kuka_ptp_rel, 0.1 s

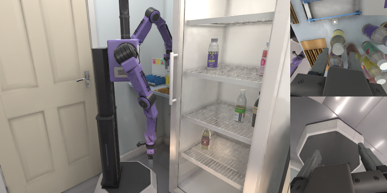R joints 28 -3 38 35 48 27 -93, 199 -91 469, 0 0 -100, 0 -100 0, 94. L joints 151 -9 -39 120 49 -55 68, 385 432 1078, 0 0 -100, 93 38 0, 50. Torso joints 841. Base. Camera 189 -1252 1341, -2 95 -30, 100 1 -2

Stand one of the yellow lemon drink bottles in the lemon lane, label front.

R: PTP_REL {A1 -0.24, A2 -0.07, A3 0.01, A4 -0.41, A5 0.18, A6 -0.17, A7 -0.19}
L: PTP_REL {A1 -0.03, A2 0.38, A3 -0.32, A4 0.06, A5 -0.16, A6 0.22, A7 -0.48}
SET_base({forward 0.2, left 0.0, turn_left -0.55})
